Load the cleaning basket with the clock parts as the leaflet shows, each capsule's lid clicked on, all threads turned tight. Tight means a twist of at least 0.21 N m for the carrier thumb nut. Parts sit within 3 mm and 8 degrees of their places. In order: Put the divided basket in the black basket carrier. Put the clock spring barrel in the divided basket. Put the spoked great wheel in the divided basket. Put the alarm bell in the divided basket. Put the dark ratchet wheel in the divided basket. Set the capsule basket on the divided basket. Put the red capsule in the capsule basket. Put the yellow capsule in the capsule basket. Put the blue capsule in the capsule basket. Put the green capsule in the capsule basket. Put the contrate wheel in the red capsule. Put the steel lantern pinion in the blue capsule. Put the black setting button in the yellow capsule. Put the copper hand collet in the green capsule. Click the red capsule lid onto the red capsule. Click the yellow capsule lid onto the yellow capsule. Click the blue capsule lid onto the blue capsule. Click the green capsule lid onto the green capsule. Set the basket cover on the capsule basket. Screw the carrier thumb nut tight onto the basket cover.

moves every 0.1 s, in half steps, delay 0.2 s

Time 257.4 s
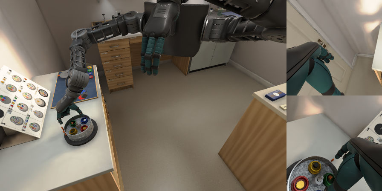C542 R404641365500600500412500453057t516497625i516595625m506543574r490540566e404578466 L506550344500600500542500591096t515512623i521394624m504394625r487393622e603532360

R518506481500538500500t500503500i500498500m500501500r500501500
R516506482500538500500t500506500i500495500m500500498r500500499
R516506482500538500500i500497500m500500497r500500498
R516506482500538502500t500501500i500501500m500500501r500500501
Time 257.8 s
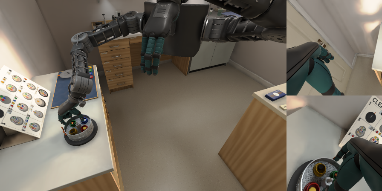C542 R408642361500600500402500479047t515504625i515588626m506544573r490540565e409580455 L506550345500600500542500591096t515512623i521394624m504394625r487393622e603532360

R517508479502538501500i500502500
R517510479500538500500
R517514479500530500500
R516518482500522500500
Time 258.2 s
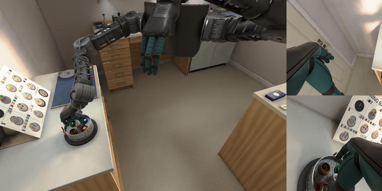C542 R411643358500600500400500507044t515507625i515587626m506544573r490540566e415583444 L506550345500600500542500591096t515512623i521394624m504394625r487393622e603532360

R509512487500512500500
R503504495
hold
hold
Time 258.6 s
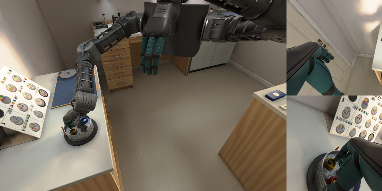C542 R415646354500600500403500525044t515506625i515587626m506544574r490540566e422585437 L506550344500600500542500591096t515512623i521394624m504394625r487393622e603532360

R498516499
R495528497
R497532497
R500524498
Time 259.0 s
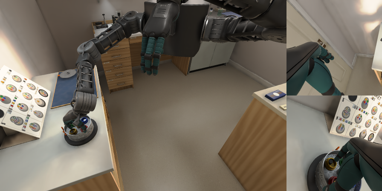C542 R414647354500600500403500525044t515506625i515587626m506544574r490540566e422586436 L506550345500600500542500591096t515512623i521394624m504394625r487393622e603532360

R500514500e501498498
hold
hold
Ri501500500
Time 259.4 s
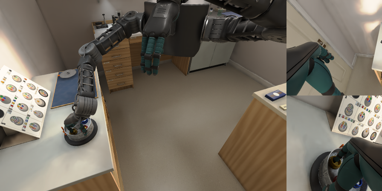C542 R414651353500600500403500524044t515506625i514588625m506544574r490540566e423587436 L506550344500600500542500591096t515512623i521394624m504394625r487393622e603532360

hold
R503504503i502500500
R503504505
R503502505
R505502505
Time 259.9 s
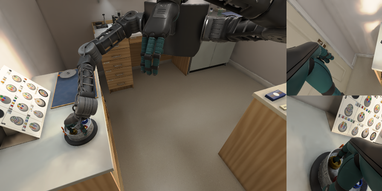C542 R414652353499600500403499524044t515506625i515588625m506544574r490540566e423587436 L506550344500600500542500591096t515512623i521394624m504394625r487393622e603532360

R507502504
R505502505
R505502505i499498501
hold
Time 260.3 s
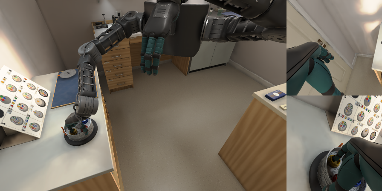C542 R415651354499600500403500524045t515506625i516588625m506544574r490540566e423587436 L506550344500600500542500591096t515512623i521394624m504394625r487393622e603532360

R503502503i499498500
hold
Ri500498500
hold
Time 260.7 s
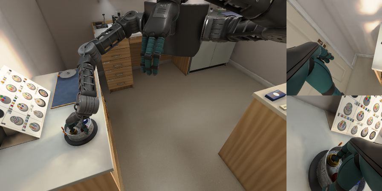C542 R415651354500600500403500524044t515506625i515588626m506544574r490540566e423587437 L506550344500600500542500591096t515512623i521394624m504394625r487393622e603532360

R502502500
Ri500499500
R502492500
R502482500
R500474500
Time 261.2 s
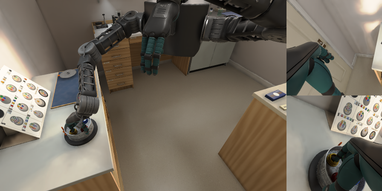C542 R415651354500600500403500525044t515506625i515587626m506544574r490540566e423587437 L506550345500600500542500591096t515512623i521394624m504394625r487393622e603532360

R498474500i500501500
R498484500
hold
hold
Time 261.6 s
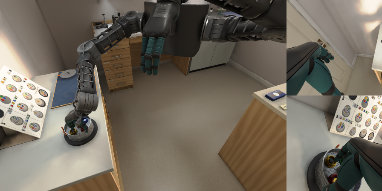C542 R415647354500600500403500524044t515506625i515586626m506544574r490540566e422585437 L506550345500600500542500591096t515512623i521394624m504394625r487393622e603532360

R503476503
R504452507500502500500
R507452519500512500500
R514468532500524500500
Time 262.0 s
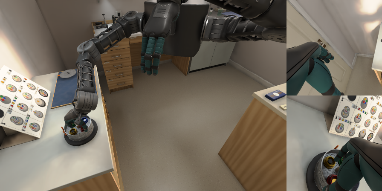C542 R416645355500600500403500524044t515506625i515587626m506544574r490540566e421585437 L506550345500600500542500591096t515512623i521394624m504394625r487393622e603532360

R517488537502534500500e496492501
R517502537502536500500e497488497
R515514535502536500500e498490499
R515524535500534500500e496490501
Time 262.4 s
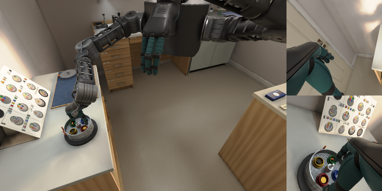C542 R418637361500600500408500539044t515506625i515587626m506544574r490540566e419583439 L506550345500600500542500591096t515512623i521394624m504394625r487393622e603532360

R513534528500522500500e496490501
R508540516e498494500
R502528508e500496498
R500510502
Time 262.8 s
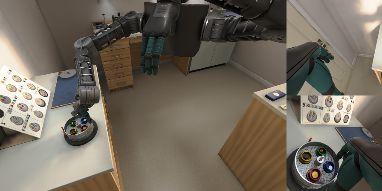C542 R421642367500600500419500559044t515506625i515587626m506544574r490540566e418580439 L506550345500600500542500591096t515512623i521394624m504394625r487393622e603533360

hold
hold
R506514499
R512528499
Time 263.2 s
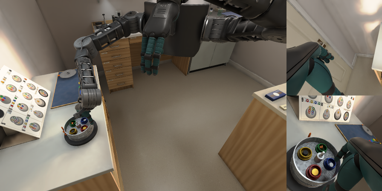C542 R421646368500600500419500559044t515506625i515587626m506544574r490540566e418580439 L506550345500600500542500591096t515512623i521394624m504394625r487393622e603533360

R510532500
R504524501
R500514500
hold
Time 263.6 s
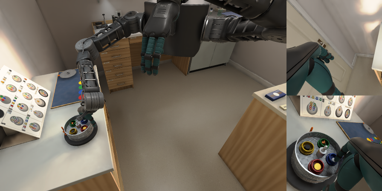C542 R423651368500600500419500559044t515506625i515587626m506544574r490540566e420582438 L506550345500600500542500591096t515512623i521394624m504394625r487393622e603532360

hold
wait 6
R498502500i501499500
R496502501
R494502501
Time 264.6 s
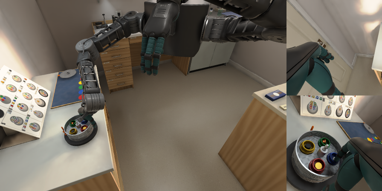C542 R423651368499600500419500559044t515506625i515588625m506544574r490540566e420583438 L506550345500600500542500591096t515512623i521394624m504394625r487393622e603532360

R494502500i500499500
R494500500
R494502500
R494502501
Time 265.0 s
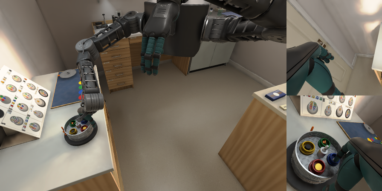C542 R422651368500600500419500559044t515506625i515587625m506544574r490540566e420583438 L506550345500600500542500591096t515512623i521394624m504394625r487393622e603532360

R496502501i500501500
hold
hold
hold
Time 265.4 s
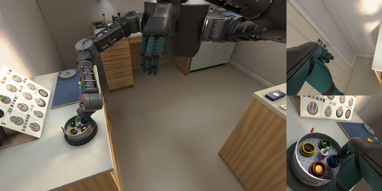C542 R421651368500600500419500559044t515506625i515586625m506544574r490540566e420583438 L506550345500600500542500591096t515512623i521394624m504394625r487393622e603532360

R500490502
R500480502
R500474500
R500476498
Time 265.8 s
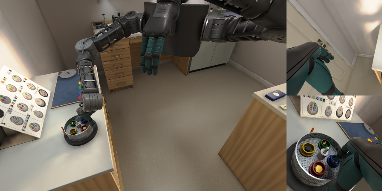C542 R421651368500600500419500559044t515506625i515587625m506544574r490540566e419583438 L506550345500600500542500591096t515512623i521394624m504394625r487393622e603533360

R500484500
R500494500
hold
hold
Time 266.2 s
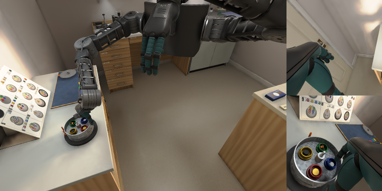C542 R421646368500600500419500559044t515506625i515587625m506544574r490540566e418581439 L506550345500600500542500591096t515512623i521394624m504394625r487393622e603532360

R506512499
R510526500
R510530500
R504524501
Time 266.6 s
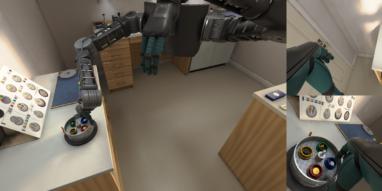C542 R422648368500600500419500559044t515506625i515587625m506544574r490540566e419581439 L506550345500600500542500591096t515512623i521394624m504394625r487393622e603532360

R500514500
hold
hold
hold
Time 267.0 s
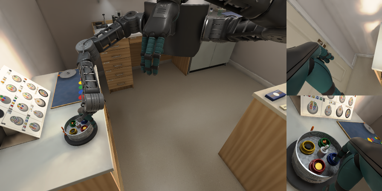C542 R423651368500600500419500559044t515506625i514587625m506544574r490540566e420583438 L506550345500600500542500591096t515512623i521394624m504394625r487393622e603532360

R499502502
R497502503
R494502501
R494502500
R494502500i501501501
R496500501
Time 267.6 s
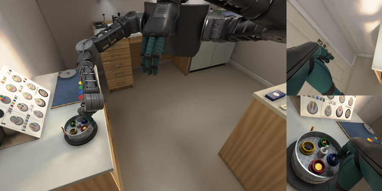C542 R422651368499600500419499559044t515506625i515587625m506544574r490540566e420583438 L506550345500600500542500591096t515512623i521394624m504394625r487393622e603533360

R496502501
hold
hold
hold
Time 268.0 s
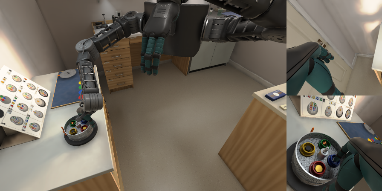C542 R421651368499600500419500559044t515506625i515588626m506544574r490540566e420583438 L506550345500600500542500591096t515512623i521394624m504394625r487393622e603532360

R500492502i500500499
R500480502
R500474500
R500474498
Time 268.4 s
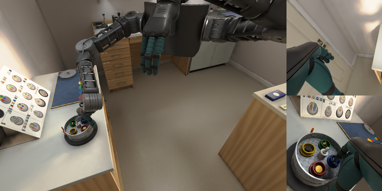C542 R421651368500600500419500559044t515506625i515588626m506544574r490540566e419583439 L506550345500600500542500591096t515512623i521394624m504394625r487393622e603533360

R500484500
hold
hold
hold
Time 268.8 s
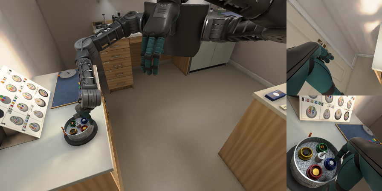C542 R421646368500600500419500559044t515506625i515588625m506544574r490540566e418581439 L506550344500600500542500591096t515512623i521394624m504394625r487393622e603532360

R490490502500492500500t500504499i500494500
R483482506500484500500t500510499
R479484507500474500500t500509500i500494500
R483494506500466500500t500504500i500494500
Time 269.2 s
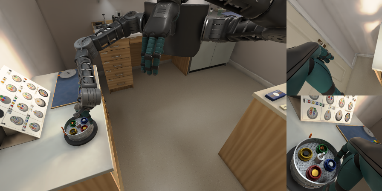C542 R420645369500600500417500556040t515509624i515584625m506544574r490540566e418581440 L506550344500600500542500591096t515512623i521394624m504394625r487393622e603532360

R485498506500462500500t500499500i500498500
R485498506500462500500t500502500i500496500m500500498r500500498e478480528
R485498506500462500500t500501500i500498500m500499500r500500499e479482530
R487498505500462502500t500504500i500496500m500500498r500500498e480488534
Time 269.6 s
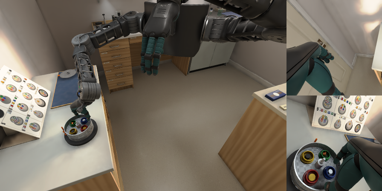C542 R417643370500600500406500534032t515514624i515579625m506544574r490540566e413578446 L506550345500600500542500591096t515512623i521394624m504394625r487393622e603533360

R487500505500462500500t500502500i500498500m500500501r500500501e480490536
R487500505500460500500t500500501i500501500
R487500505500460500500t500499500
R489500505498462500500
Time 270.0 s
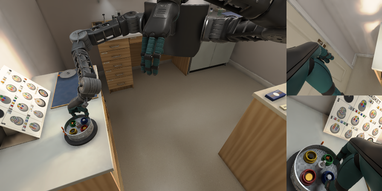C542 R414643371500600500400500506027t515518624i515575625m506543573r490540565e409575452 L506550345500600500542500591096t515512623i521394624m504394625r487393622e603533360

R486498503498462500500
R486500503500462500500
R487500505500462500500
R489500505500462500500
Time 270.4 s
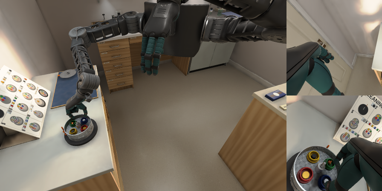C542 R411643372499600500403499477029t515517624i515577625m506544574r490541566e405574461 L506550345500600500542500591096t515512623i521394624m504394625r487393622e603533360

R487500505500462500500e488486542
R489500505500462500500e489484540
R487500505498462500500
R487500505498462500500
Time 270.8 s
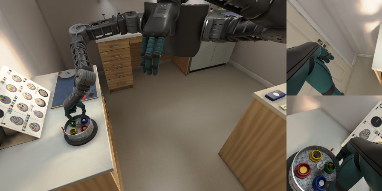C542 R408643373499600500413499451029t515517624i515577625m506544574r490541566e402572469 L506550345500600500542500591096t515512623i521394624m504394625r487393622e603533360

R487500505500462500500
R488500503500460500500
R486500503500460498500
R485500506500462498500
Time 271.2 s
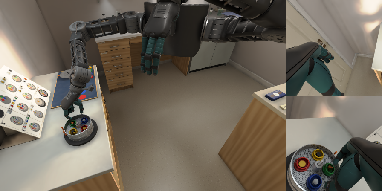C542 R406643374499600500431499428029t515517624i515577625m506544574r490541566e401570477 L506550345500600500542500591096t515512623i521394624m504394625r487393622e603533360

R487498505500462500500
R489500505498462500500
R487500505498462500500
R485502506500462500500
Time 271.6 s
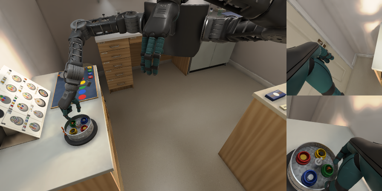C542 R403643375499600500454499411029t515517624i515577625m506544574r490541566e400569483 L506550345500600500542500591096t515512623i521394624m504394625r487393622e603533360

R483500504500462500500
R483502504500462500500e499488504
R483506506500466500500e499490504
R483508506498474500500
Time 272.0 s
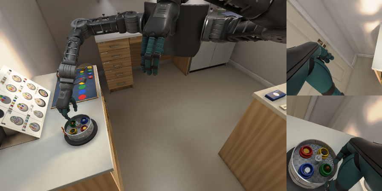C542 R400643376500600499481499402029t515517624i515577625m506544574r490541566e400568487 L506550345500600500542500591096t515512623i521394624m504394625r487393622e603533360

R489508505500486500500
hold
hold
hold
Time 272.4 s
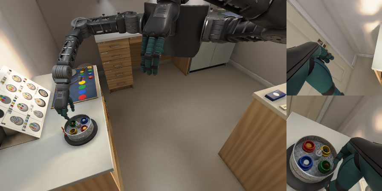C542 R397644377500600499496499400029t515517624i515577625m506544574r490541566e400567487 L506550345500600500542500591096t515512623i521394624m504394625r487393622e603533360

hold
hold
R506512500
R513522501
R511526501
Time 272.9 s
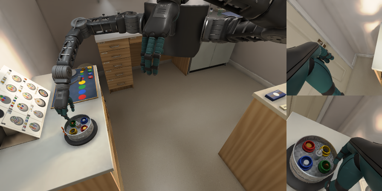C542 R397645377500600499496499400029t515517624i515577625m506544574r490541566e400567487 L506550345500600500542500591096t515512623i521394624m504394625r487393622e603533360

R504520499
R500514498
R500512500
hold
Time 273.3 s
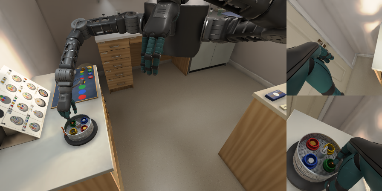C542 R399649377500600499496499400029t515517624i515577625m506544574r490541566e400569486 L506550345500600500542500591096t515512623i521394624m504394625r487393622e603533360

hold
hold
hold
R502502501
